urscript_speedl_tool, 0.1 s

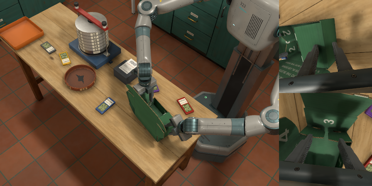R 65 1338 920, 6 99 -10, 80 1 60, 71. L 191 1338 748, -29 86 41, 50 51 -70, 38. Base. Camera 1420, 2 80 59, 100 -2 0

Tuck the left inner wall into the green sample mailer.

speedl(in_tool([0.000, 0.000, 0.000, 0.00, 0.00, 0.00]), a=5) # right
rq_move(114) # right
speedl(in_tool([0.000, 0.009, 0.048, -0.83, 0.03, -0.01]), a=5) # left
rq_move(178) # left
set_base([0.000, 0.000, 0.00])
